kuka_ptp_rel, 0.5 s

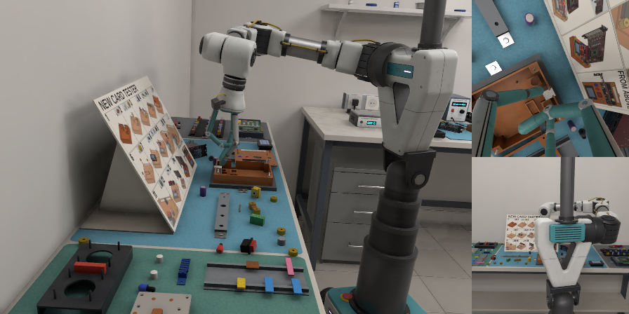R joints 105 28 -99 93 -91 86 -48, 563 -53 58, 13 -9 -99, 37 -92 13, 40, tips 0 -20 199, -34 -19 148, -17 10 199. Torso joints 291. Base. Camera 739 961 398, -21 -93 -31, -98 20 6

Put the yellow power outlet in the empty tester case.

PTP_REL {A1 -0.10, A2 -6.81, A3 2.64, A4 -1.48, A5 4.94, A6 1.81, A7 -19.78}
GRIP(29.1)
SET_index({index_x 36.0, index_y 21.0, index_z 26.0})
